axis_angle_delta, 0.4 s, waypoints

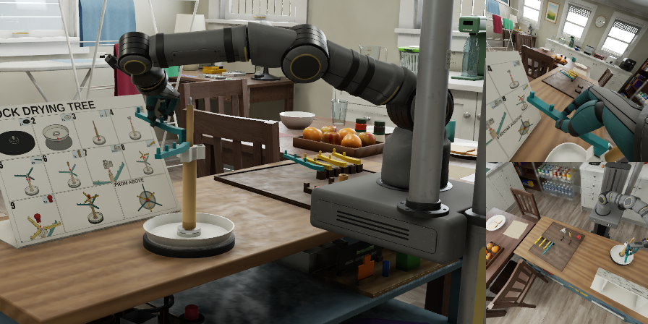R 494 311 243, 44 -10 -89, -2 -99 10, 1, tips 13 30 104, 13 48 106, 5 37 52. Base. Camera -729 1270 495, 69 -69 -21, -70 -71 2

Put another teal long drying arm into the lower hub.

position: -0.2 0.0 -1.4; rotation: 0.11 -0.99 0.01 4.0; gripper: 0.0; thumb: 0.1 1.6 -0.6; index: 0.3 -1.6 -0.6; middle: 0.0 0.0 0.0
base: 0.0 0.0 0.0
